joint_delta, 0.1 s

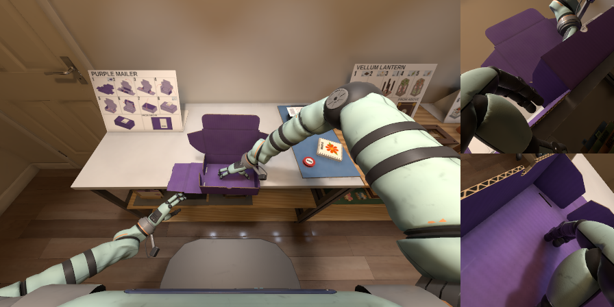R joints 98 22 -138 84 41 19 43, 426 -19 804, -2 0 -100, 2 100 0, 81, tips 13 -21 97, 16 100 97, 3 102 95. L joints -7 57 -47 106 35 35 -17, 311 197 802, 56 -50 -66, -54 38 -75, 49, tips 13 -9 105, 17 -70 106, 4 -70 106. Torso joints 291. Base. Head 0 49. Camera 105 1 1411, 60 0 -80, 0 -100 0

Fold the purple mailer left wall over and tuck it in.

R493484488484496506505500t500512505i501492504m501498502 L565466428371371648522499t500500500 B500500500
